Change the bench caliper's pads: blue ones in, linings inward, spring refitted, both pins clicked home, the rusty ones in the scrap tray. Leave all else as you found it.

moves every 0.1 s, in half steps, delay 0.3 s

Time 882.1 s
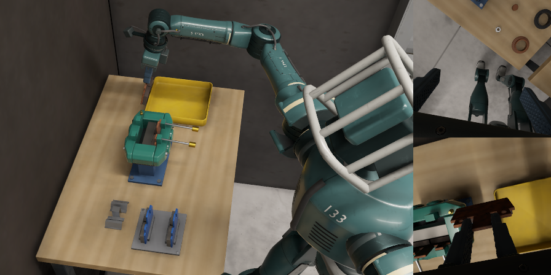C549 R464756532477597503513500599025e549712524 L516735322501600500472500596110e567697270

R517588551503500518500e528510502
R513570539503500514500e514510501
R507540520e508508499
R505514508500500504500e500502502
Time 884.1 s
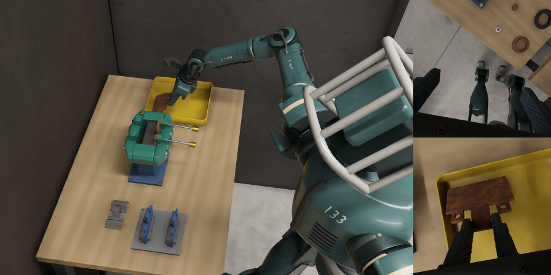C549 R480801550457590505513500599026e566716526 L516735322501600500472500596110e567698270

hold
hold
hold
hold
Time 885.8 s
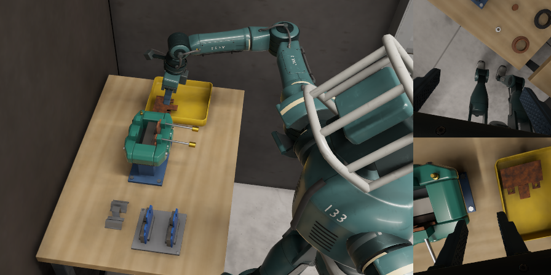C549 R479768520484599503513499599041e562711526 L516734322501600500472500596110e567697270

R487520431497500490500
R494540464498500494500
R499550488498500498460
R502536500
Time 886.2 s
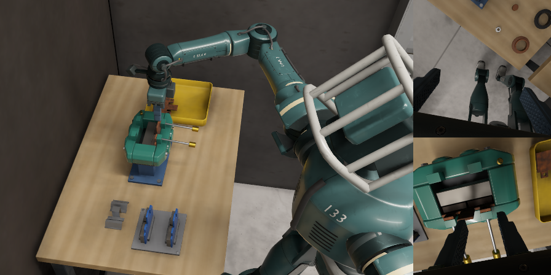C549 R475762496497600501513499599041e546711523 L516735322501600500472500596110e567697270

hold
hold
hold
hold
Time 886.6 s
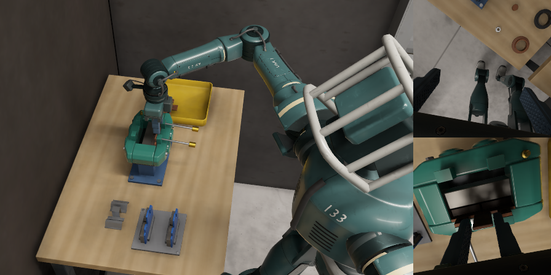C549 R474771492500600500513500599027e542712521 L516734322501600500472500596110e567697270

R498472500
R498440498
R498408498
R500398506
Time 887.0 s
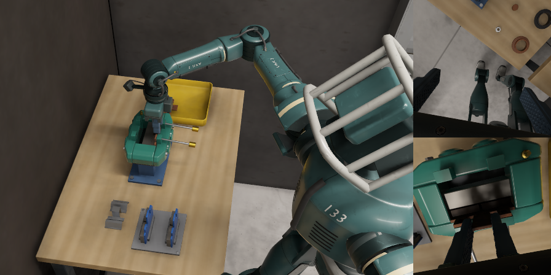C549 R474770492500600500513500599026e542712521 L516735322501600500472500596110e567697270

R509424546500500506500
R518462591503500514500e559504520
R526494621503500518500e582510521 Le500502500
R526506625503500518500e583510517
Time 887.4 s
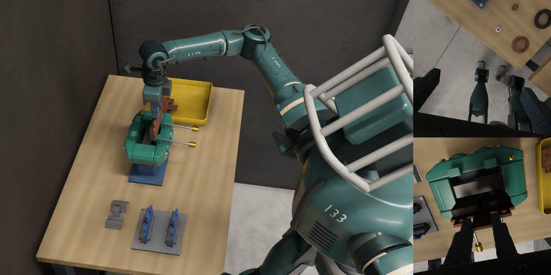C549 R474752493499600500512500599026e542711521 L516735322501600500472500596110e567697270

R526514623501500518500e581506511
R528522622503500518500e575510505
R532536616503500518500
R535548608503500518500
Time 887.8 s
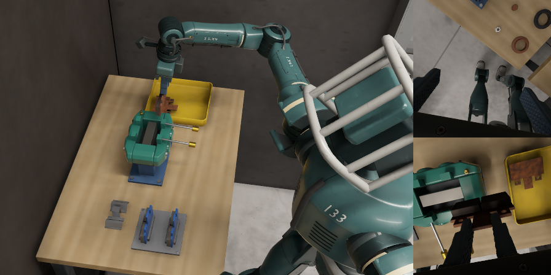C549 R479752517487599502513500599025e556712525 L516734322501600500472500596110e567697270

R539562600503500518500
R538572594503500518500e554520494
R538576592503500518500e546524493
R538576588503500518500e534526494
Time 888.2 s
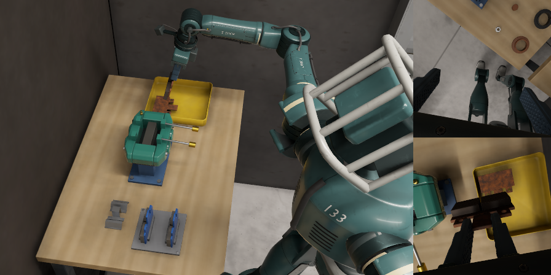C549 R486761541475597503513500599025e571714526 L516734322501600500472500596110e567697270

R533566576503502516500e522528495
R526552560503502514500
R514528533
R507508512
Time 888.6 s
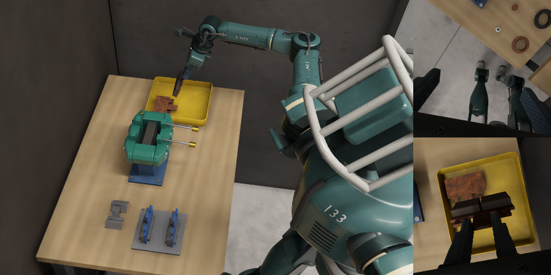C549 R493777559463593505513500599025e580718525 L516735322501600500472500596110e567697270

hold
hold
hold
R500498498500500502500
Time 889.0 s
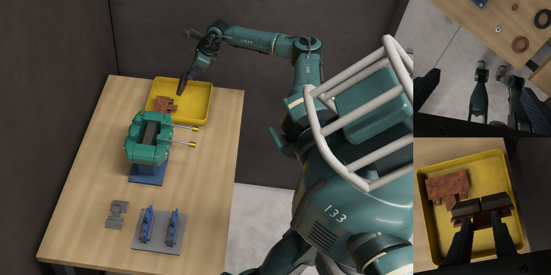C549 R496783566459591506513500599025e582722524 L516734322501600500472500596110e567697270

R498512500500500502506
R498538506
R499554510
R499552508500498500500
R506540504
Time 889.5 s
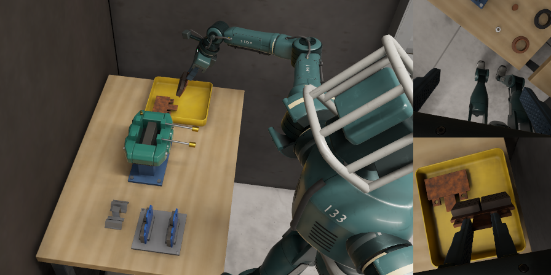C549 R496785566458591506513500599026e582722524 L516734322501600500472500596110e567697270

R522530499e514516495
R532526496
R538530493
R536536496
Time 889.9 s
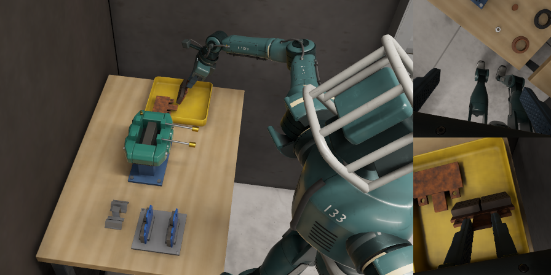C549 R496795567458591505513500599026e579724524 L516735322501600500472500596110e567697270

R530540496
R526544498
R520544499
R514536499502500498512
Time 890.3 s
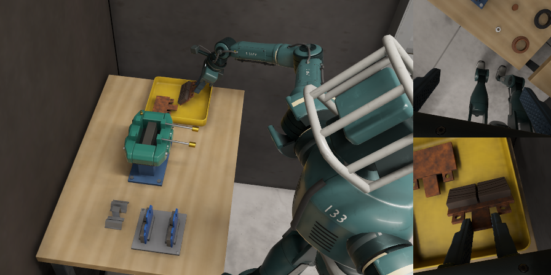C549 R503801566457590505513501599026e584727523 L516735322501600500472500596110e567697270

R506520500
hold
hold
hold
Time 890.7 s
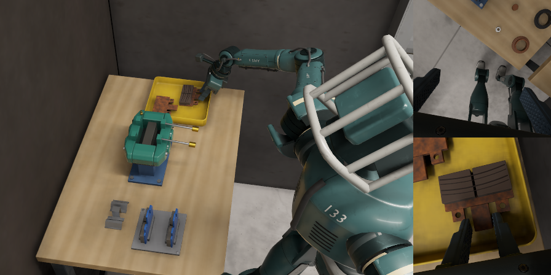C549 R507809565458590505512500599034e586730522 L516735322501600500472500596110e567697270

hold
R500466496500500498500e508488501
R499432488500500494503e516468503
R496408464497500492500e524454502
R492404440497500490500e528448500
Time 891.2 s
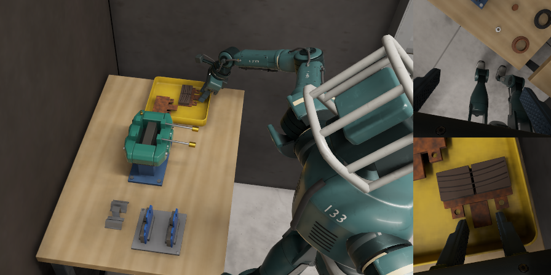C549 R507809565458591506512500599038e586730522 L516734322501600500472500596110e567697270

R490412414497500490500e528448498
R489424398499500490505e524458496
R487428391497498490500e516468497
R487430391497500490503
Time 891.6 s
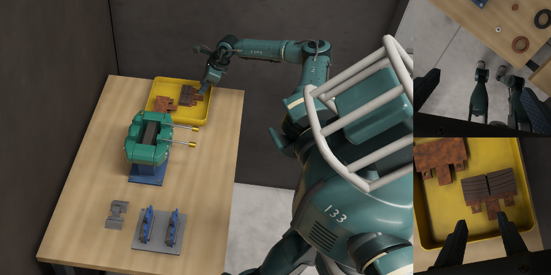C549 R506792559463593505513500599041e590721522 L516735322501600500472500596110e567697270

R487436389497500490500
R486442383497498490500e482484507
R484454379497498490500
R482464375497500490500
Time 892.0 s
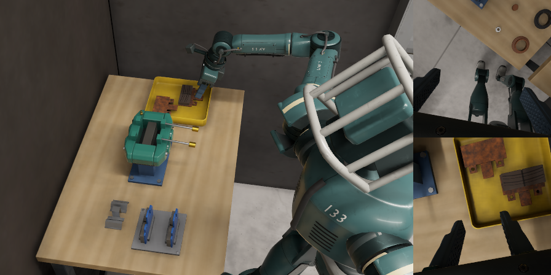C549 R504776538469595504512499599049e593713522 L516734322501600500472500596110e567697270

R482480373497500490500e437492514
R481490371497500490500e423502515
R479500371497500490500e405506512
R479502371497498490500
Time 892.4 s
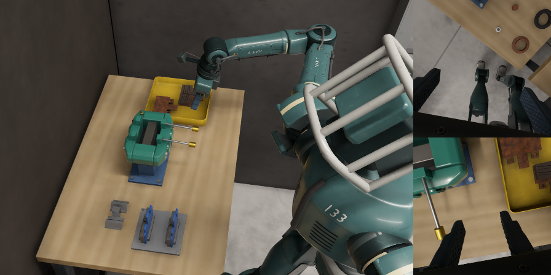C549 R501766513476597504512499599049e588710524 L516734322501600500472500596110e567697270

R481508369497498490500
R481510369497500490500
R481516371497500490500
R482524373497500490500
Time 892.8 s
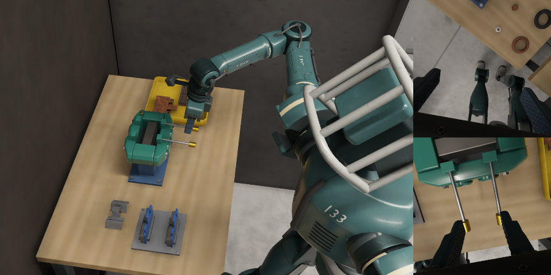C549 R497765486483599503511499599049e568710526 L516734322501600500472500596110e567697270

R484532375497500490500
R486540377497500490500e371520430
R486548379497500490500e383520422
R486550383497500492500e396524415
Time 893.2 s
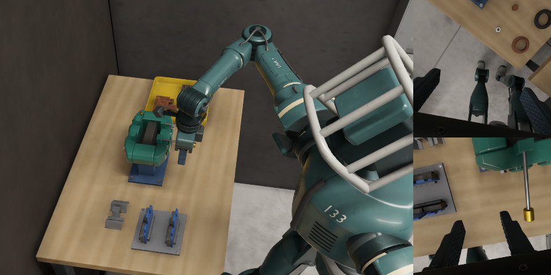C549 R493768459490599502511499599049e540712521 L516734322501600500472500596110e567697270

R491546398497498492500e419526421
R495538420498498494500e441520434
R497522454e469512462
hold
